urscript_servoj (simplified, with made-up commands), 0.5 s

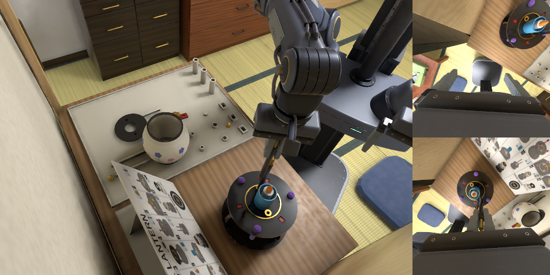R joints 1 50 44 55 -49 97 8, 578 -110 349, -1 0 -100, 44 -90 0, 11. L joints -27 20 -5 95 -17 74 28, 430 117 339, 0 0 -100, 0 -100 0, 110. Torso joints 524. Base. Camera 954 -69 861, -51 -28 -81, -55 83 7
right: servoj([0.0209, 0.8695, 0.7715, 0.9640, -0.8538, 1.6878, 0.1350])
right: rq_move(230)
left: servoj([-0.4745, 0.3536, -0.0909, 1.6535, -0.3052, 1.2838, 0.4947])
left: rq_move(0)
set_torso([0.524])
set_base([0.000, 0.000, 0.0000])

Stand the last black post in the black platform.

right: servoj([-0.0664, 1.0306, 0.7574, 0.8913, -0.9196, 1.6164, 0.1939])
right: rq_move(255)
left: servoj([-0.4734, 0.3541, -0.0911, 1.6568, -0.3048, 1.2797, 0.4945])
set_torso([0.525])
set_base([0.000, 0.000, -0.0001])
